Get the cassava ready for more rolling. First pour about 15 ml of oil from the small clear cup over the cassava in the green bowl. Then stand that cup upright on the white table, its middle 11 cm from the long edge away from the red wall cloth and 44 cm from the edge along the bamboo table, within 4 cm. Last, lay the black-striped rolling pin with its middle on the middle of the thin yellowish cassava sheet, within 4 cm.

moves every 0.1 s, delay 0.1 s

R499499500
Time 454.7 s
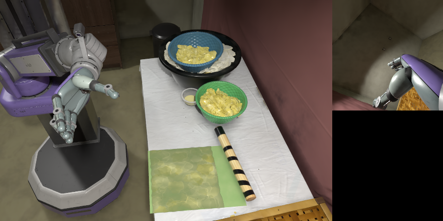C549 R463592331565487425426512433093t515490622i521603619m504605623r487605619l472602598e432610399

R499497500
R499492500e501493500
R498486500e500486500
R498479500e500479500
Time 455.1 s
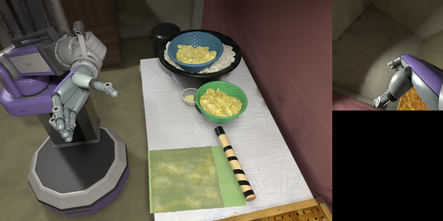C549 R463590331565487425426512433093t515490622i521603619m504605623r487605619l472602598e432609399

R499474500e501475500
R499469500e502472499
R499471501e501473500
R498476501e500477500
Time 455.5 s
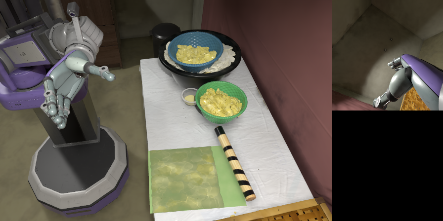C549 R463579331565487425426512433093t515490622i521603619m504605623r487605619l472602598e433599399

R499477500e501478500
R499475500e501476500
R498476500e501477500
R498475500e501477500
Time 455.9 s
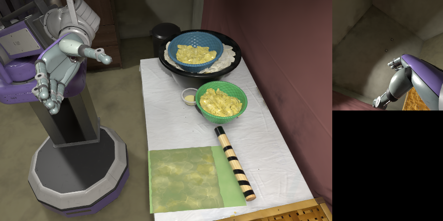C549 R463570331565487425426512433093t515490622i521603619m504605623r487605619l472602598e433589399

R498477500e500478500
R499479500e501480500
R499482500e500482500
R499486500e501486500
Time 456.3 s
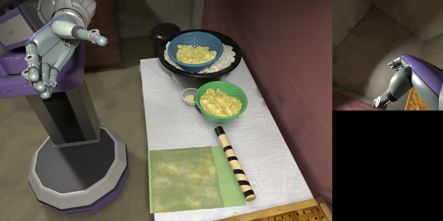C549 R463561331565487425426512433093t515490622i521603619m504605623r487605619l472602598e432580399

hold
hold
hold
hold
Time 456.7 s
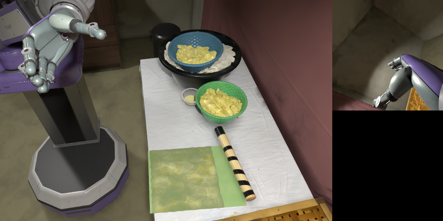C549 R463558331565487425426512433093t515490622i521603619m504605623r487605619l472602598e432577399

hold
R507507501497498502500
R517517502494495504500
R529528504491491506500
R535535507491489507500
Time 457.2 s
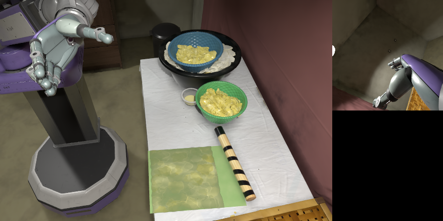C549 R467562331568486428428507431093t515490622i521603619m504605623r487605619l472602598e434581399

R538540511491487509500
R538542513492486509500
R536543515494485509500
R534543517496485510500
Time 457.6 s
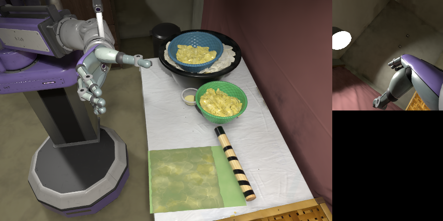C549 R483578335581486443441490420093t515490622i521603619m504605623r487605619l472602598e438597399

R532544518497485510500
R530545520498485510500
R528546521499486510500
R526546522499486510500
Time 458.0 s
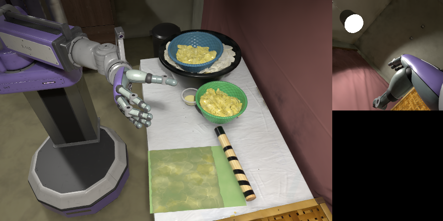C549 R497596343592494461461479411093t515490622i521603619m504605623r487605619l472602598e440611400

R524548524500486510500
R521549525501486511500
R519548525502486511500
R517548525502487511500
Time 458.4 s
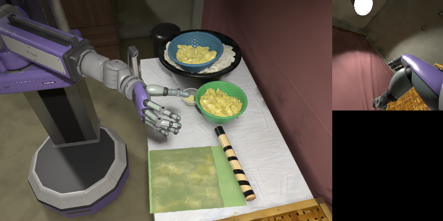C549 R508617354598507479482474405093t515490622i521603619m504605623r487605619l472602598e442623402

R515549527502487511500
R512549528503487511500
R509549529503487511500
R507549530503488512500
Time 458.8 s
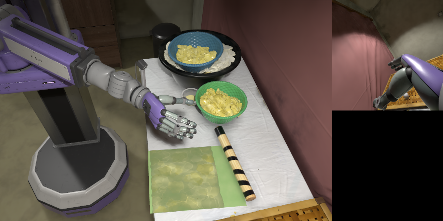C549 R515637366597522498503476403093t515490622i521603619m504605623r487605619l472602598e442633405

R505550531504488512500
R503549531504488512500
R501548531504488512500
R499546531503489512500
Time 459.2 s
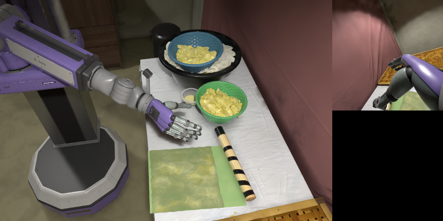C549 R518658379592537515522483404093t515490622i521603619m504605623r487605619l472602598e442642408

R496547533503489512500
R494547535504489513500
R493545535504489513500
R492544537504489513500
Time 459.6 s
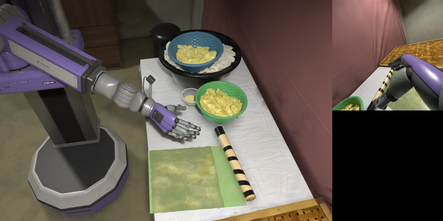C549 R517678394581550530539493408093t515490622i521603619m504605623r487605619l472602598e442650413

R490541539503489512500
R489539542502488512500
R489536544502488512500
R489533546502487512500
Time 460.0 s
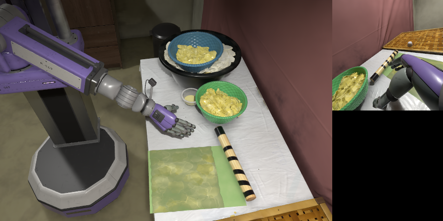C549 R514696411566561544553504415093t515490622i521603619m504605623r487605619l472602598e442658419

R490528550501487511500
R492523552500487509500
R495513543499489506500
R498505531499492503500
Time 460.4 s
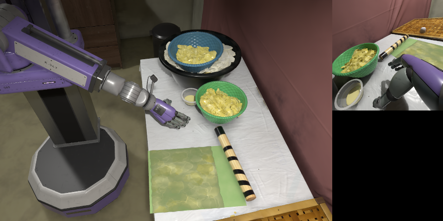C549 R509709431548569555565514426093t515490622i521603619m504605623r487605619l472602598e443662429

R499501517
R499499506501498501500
hold
R500499499500500500500
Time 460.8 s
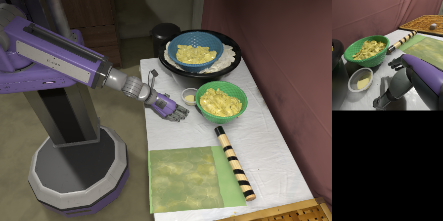C549 R508711440541571558570516430093t515490622i521603619m504605623r487605619l472602598e443663433

R500499499
hold
hold
hold
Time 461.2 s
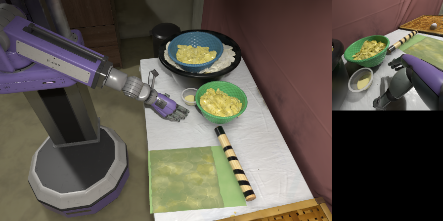C549 R509710440541571558570516430093t515490622i521603619m504605623r487605619l472602598e444662433

hold
hold
R499498499
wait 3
R507505512498503499500t500503500i500498501m500497500r500497500l500498501
R515510523496505498500t500509502i500496502
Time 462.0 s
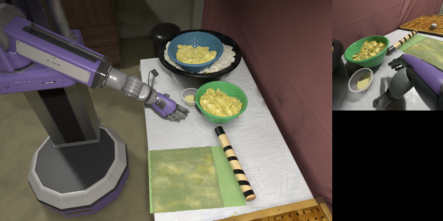C549 R509710440541571558570516430093t515490622i521603619m504605623r487605619l472602598e444662433

R520512529496506497500t500501500i500499500m500499500r500499500l500499500
R520512528496506496500t500505501i500498501m500498500r500499500l500499500
R520512527496505495500t500498499i500501500m500499500l500499501
R519510523497504495500t500498499r500499500l500500501
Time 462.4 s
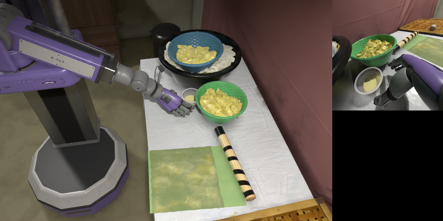C549 R516715450548572550565510424092t515495623i521601620m504603623r488603620l472600599e449668445

R516509519498503495500
R514508515499502495500
R509505510500501496500
R504502504
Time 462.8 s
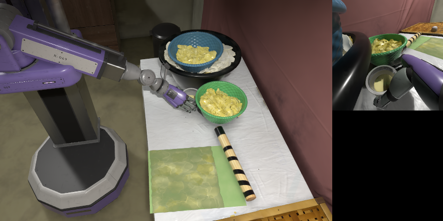C549 R524719458555570545562502422093t515493622i521601620m504602623r488602620l472599600e455674455

hold
hold
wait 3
R499500498
hold
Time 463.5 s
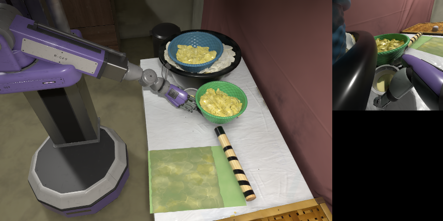C549 R525720459556569545562502421093t515493622i521601620m504602623r488602620l472599600e455675456

R499499499
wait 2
Rt500503500i500498501m500497500r500498500l500498501
Rt500506500i500495502m500494500r500494500l500496502
Rt500509500i500492502m500491500r500491500l500494503
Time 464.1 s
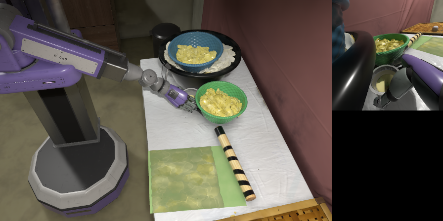C549 R525720459556569545562502421093t515493622i521601620m504601623r488602620l472599600e455675455

Rt500511500i500490502m500490500r500490500l500493503
Rt500511500i500489502m500489500r500490500l500493503
Rt500503500i500493501m500489500r500489500l501492503
Rt501505500i500491501m500501500r500493500
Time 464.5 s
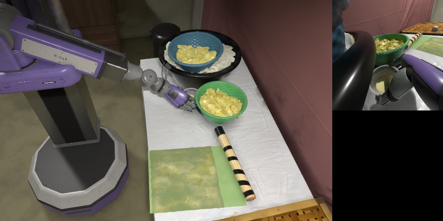C549 R525720459556569545562502421074t515502622i521592622m504590623r488590620l472591603e455675455

Rt501516500i499486501m500501500
Rt502527498i499483501m500499500
Rt502528498i499483501
R497498499499501500500t502530496i500479500m500493499r500499500l500498501
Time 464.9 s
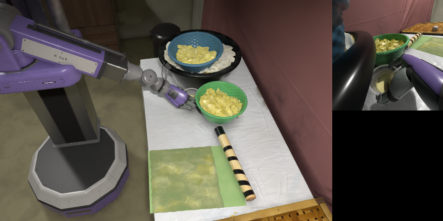C549 R525720459556569545562502421069t515504622i521589622m504587623r488583620l473586605e455675455

R491493497498503501500t502528496r500496500l500496501
R484486495497505503500
R480480492496507504500t504528496
R479474489495509505500
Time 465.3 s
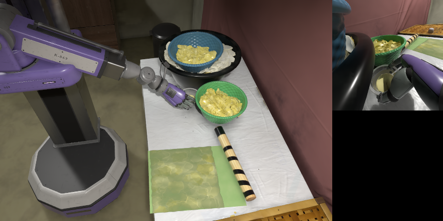C549 R522718458556572541559501419065t513506622i522587623m504583622r488580620l473582606e453672457

R481469486495510506500
R485465484495511507500
R492462481495511507500
R502461480496511506500
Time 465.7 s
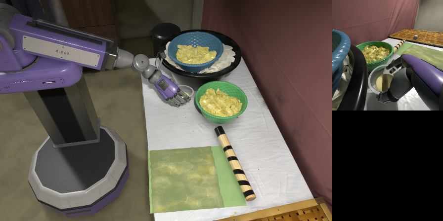C549 R514706452555579528547499412064t514506623i522587623m504584622r488580620l473582606e448659459

R514463480497510505500
R524469481498509504500
R533478482500508503500
R539485485500507503500
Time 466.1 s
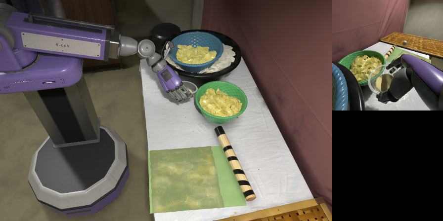C549 R518692444551584517534499406064t514506623i522588623m504584622r488580620l473582606e455646458

R542493488500505502500
R541499491501504501500
R535503493501503500500
R525503496501502500500t505527495i498480499
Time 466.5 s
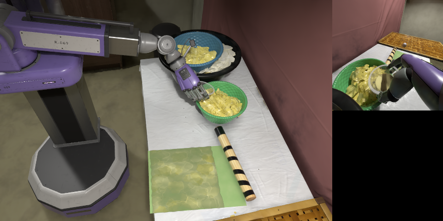C549 R535689439549586514527501404064t514506623i522588623m504584622r488580620l473582606e475643456

R513502498
hold
hold
Rt501526495m500496500
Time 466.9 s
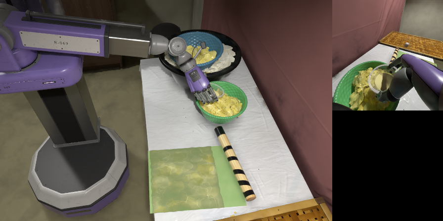C549 R542690438549586514525502403064t517507623i521588622m504584622r488580620l473582606e482644456

hold
hold
R499498500
hold
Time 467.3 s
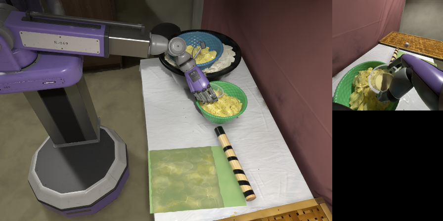C549 R542690438550586514525502403064t516507623i520588622m504584623r488580620l473582606e482644456

hold
hold
R500498500499501507500
R501496501498502514500t501526495
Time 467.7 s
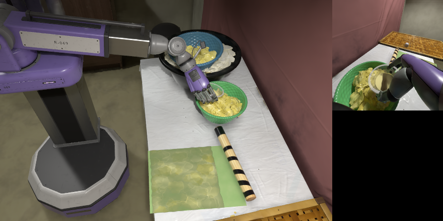C549 R542690438550586514525502403064t516507623i520588622m504584623r488580620l473582606e482644456

R502495501498502517500
R502495501499501517500
R502495501499501517500
R503496501498501517500
